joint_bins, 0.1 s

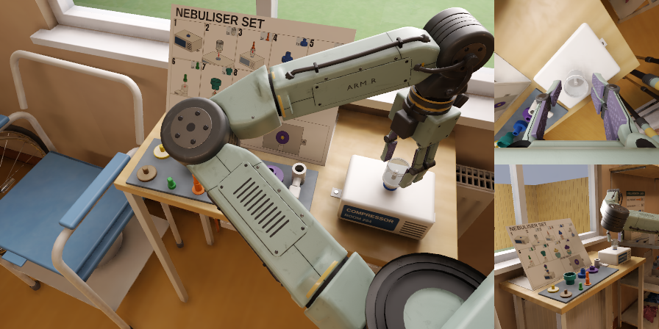R joints -9 98 66 127 -113 -104 159, 422 -284 136, -1 1 -100, -98 19 1, 52. Torso joints 617. Camera 251 179 647, 53 -37 -77, -61 -79 -4

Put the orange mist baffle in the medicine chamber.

125 135 125 124 121 128 131 63 127
